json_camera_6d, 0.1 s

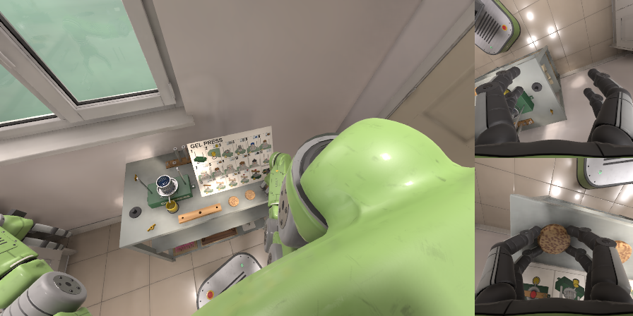R 180 166 914, 0 59 81, -84 44 -32, 38, tips 19 -27 146, 18 27 146, -18 27 146, -18 -27 146. L -618 259 542, 0 59 80, -99 -8 6, 107, tips 18 62 147, 18 -61 147, -18 -62 147, -18 62 146. Base. Camera 849, 0 -59 -80
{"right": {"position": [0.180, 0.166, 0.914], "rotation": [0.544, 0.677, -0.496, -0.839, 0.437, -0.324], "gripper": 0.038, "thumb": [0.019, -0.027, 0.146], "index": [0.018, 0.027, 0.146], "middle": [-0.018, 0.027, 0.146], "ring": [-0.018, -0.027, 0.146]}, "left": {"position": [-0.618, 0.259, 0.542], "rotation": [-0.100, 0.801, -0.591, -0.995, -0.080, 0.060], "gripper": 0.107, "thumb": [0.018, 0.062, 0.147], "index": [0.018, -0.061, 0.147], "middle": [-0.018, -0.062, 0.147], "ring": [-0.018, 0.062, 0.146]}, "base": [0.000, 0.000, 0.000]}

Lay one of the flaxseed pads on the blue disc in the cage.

{"right": {"position": [0.180, 0.164, 0.911], "rotation": [0.544, 0.677, -0.496, -0.839, 0.437, -0.324], "gripper": 0.023, "thumb": [0.019, -0.020, 0.144], "index": [0.018, 0.015, 0.143], "middle": [-0.018, 0.016, 0.143], "ring": [-0.018, -0.016, 0.143]}, "left": {"position": [-0.617, 0.259, 0.542], "rotation": [-0.100, 0.801, -0.590, -0.995, -0.080, 0.060], "gripper": 0.108, "thumb": [0.018, 0.063, 0.147], "index": [0.018, -0.062, 0.147], "middle": [-0.018, -0.062, 0.147], "ring": [-0.018, 0.062, 0.146]}, "base": [0.000, 0.000, 0.000]}
